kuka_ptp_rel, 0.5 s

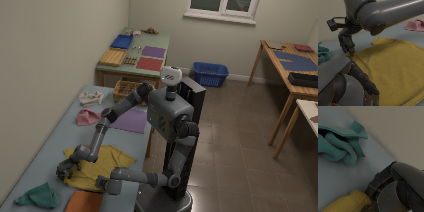R joints 56 23 -60 69 22 -80 85, 707 -85 824, -1 -1 -100, 88 -47 0, 20, tips 17 29 124, 25 64 125, 6 66 124, -14 65 121. L joints 24 18 -5 98 69 -97 -12, 528 109 871, -42 -32 -85, -60 80 -1, 0, tips 16 -39 124, 24 -50 125, 6 -51 126, -13 -48 120. Torso joints 623. Base. Camera 911 1012 2098, -50 -65 -57, -82 56 9

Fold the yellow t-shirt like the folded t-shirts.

R: GRIP(1.9)
R: SET_thumb({thumb_x 0.1, thumb_y 7.6, thumb_z 0.1})
R: SET_index({index_x -1.7, index_y -8.9, index_z 0.1})
R: SET_middle({middle_x 0.0, middle_y -7.4, middle_z 0.1})
R: SET_ring({ring_x 0.7, ring_y -8.1, ring_z 0.1})
